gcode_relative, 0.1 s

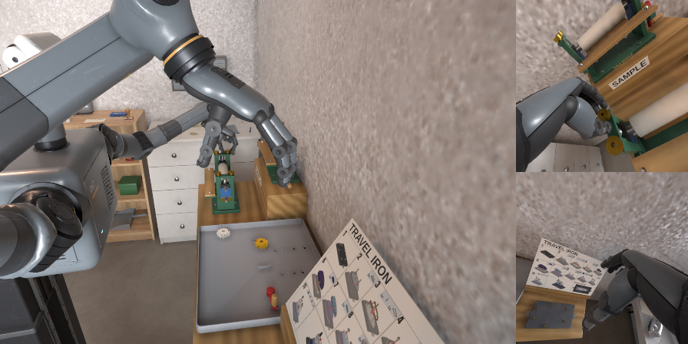R 412 -330 590, 0 0 -100, 91 -42 0, 96, tips 17 -13 122, 29 106 123, 6 107 125, -18 107 121. L 516 686 196, 0 0 -100, -100 5 0, 24, tips 15 -27 124, 26 -69 125, 6 -66 124, -13 -42 57. Base. Camera 339 -730 775, 20 88 -44, 97 -22 1

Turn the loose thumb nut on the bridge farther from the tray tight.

T2 G91 G1 X-0.4 Y0.4 Z0.0 A0.0 B0.1 C12.1 S30.0
T2 M100 (thumb) 0.1 -1.1 0.0
T2 M100 (ring) 0.0 0.3 2.7
